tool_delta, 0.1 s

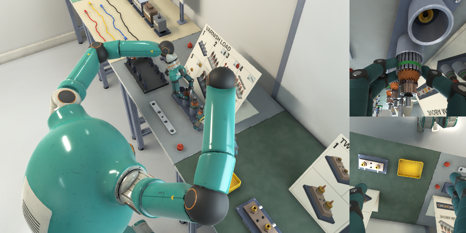R 96 782 576, 0 100 0, -68 0 73, 126, tips 0 -75 146, 12 74 147, -12 74 147. L 17 1064 1035, 37 86 -36, 70 -1 72, 30, tips 0 27 145, 12 -22 146, -12 -19 146. Base. Camera 1144, -3 76 65, 100 4 0

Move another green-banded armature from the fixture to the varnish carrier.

R500500500 L501500501500500500486t500495499i500504499m500504499 B500500500
